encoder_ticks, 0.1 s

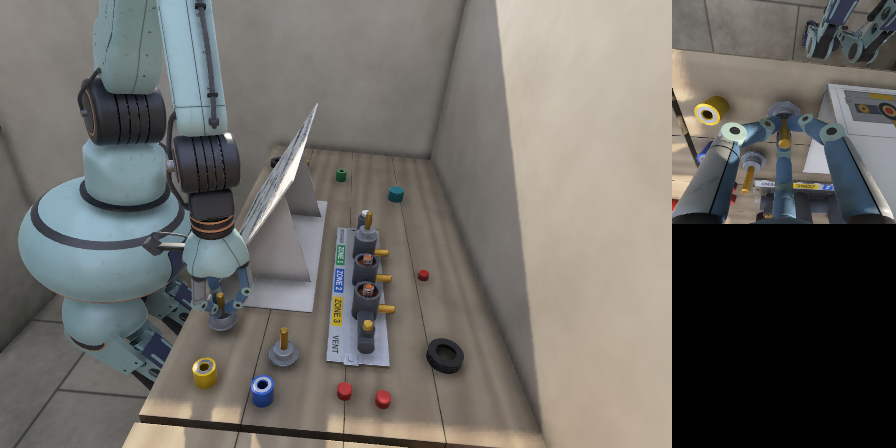R joints 47 15 136 18 24 -128, 202 -249 54, 0 0 -100, 42 91 0, 7, tips 0 -11 146, 10 6 146, -10 5 146. Torso joints 234. Base. Camera 370 -713 521, 1 85 -53, 100 4 8
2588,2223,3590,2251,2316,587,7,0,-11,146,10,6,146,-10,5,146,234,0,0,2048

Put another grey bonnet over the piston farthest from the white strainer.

2572,2201,3533,2205,2389,652,0,0,-2,141,-3,-2,138,2,-1,139,234,0,0,2048
